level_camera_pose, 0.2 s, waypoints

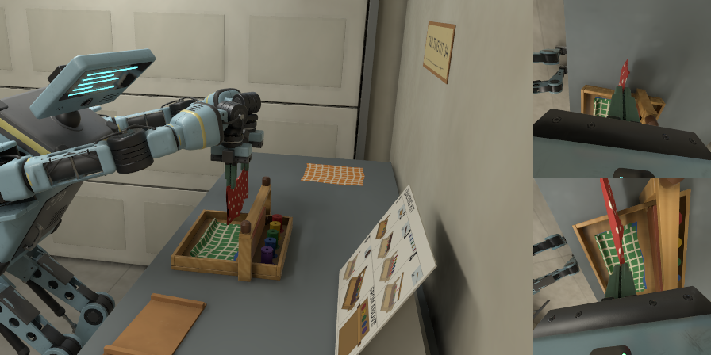R -90 491 1390, 0 100 1, 99 0 -17, 2. L -56 491 1562, 0 100 1, 98 1 -17, 2. Base. Camera 662, 1 32 95, 100 -3 0
R478623598500600501599500483002 L486623641500600501598501483002 B500500500

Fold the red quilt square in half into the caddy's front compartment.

R478623597500600501599500483002 L486623641499600501598501483001
